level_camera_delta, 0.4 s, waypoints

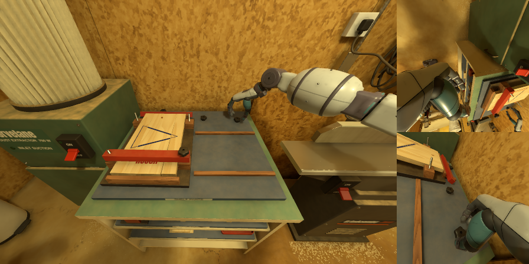R 222 409 635, 0 100 0, -75 0 66, 50, tips 22 23 153, 29 93 155, 6 94 154. L -474 342 37, 86 0 51, 0 -100 0, 45, tips 21 -25 153, 30 -90 154, 6 -90 155. Base. Head 0 40. Camera 1254, 0 64 77, 100 0 0

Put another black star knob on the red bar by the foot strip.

R500522499500500500501t500501499i500500500m500500500 L500500500500500500501t500500500i500500500m500500500 B500500500 E500500
